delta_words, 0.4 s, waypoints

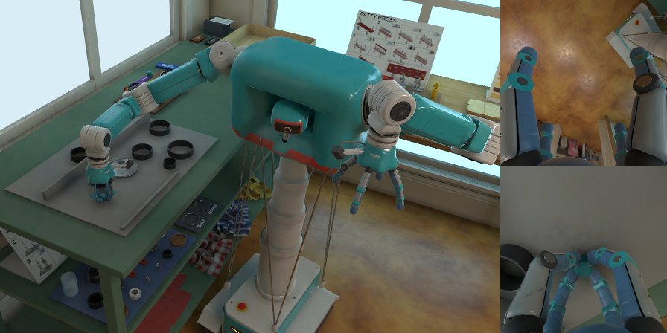R -385 967 1146, -1 100 0, -40 0 -92, 15, tips 0 -14 123, 15 0 122, 0 15 123, -14 0 123. L 296 620 800, 0 100 -1, -84 0 54, 126, tips 0 73 123, 73 0 123, 0 -73 123, -73 0 123. Base. Camera 987, 4 58 81, 100 -7 0

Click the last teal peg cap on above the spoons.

R right 1 up 38 away 11 tipaway 0 close 15t500520487i470500479m500470479r528500480 L right 0 tipaway 0 B501500500
